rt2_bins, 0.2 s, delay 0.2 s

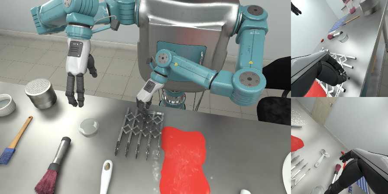R 486 -247 277, 0 0 -100, 100 0 0, 96, tips 15 -12 123, 21 106 124, 4 106 125. L 335 -108 37, 0 0 -100, -87 49 0, 9, tips 16 -34 125, 21 -58 126, 4 -58 126. Camera 854 -2 687, -66 -13 -74, -20 98 0

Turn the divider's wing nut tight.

0 128 128 128 128 128 128 0 128 128 128 128 128 128 128 128 128 128 128 128 128 128 128 255 128 130 128 128 126 128 128 128 128
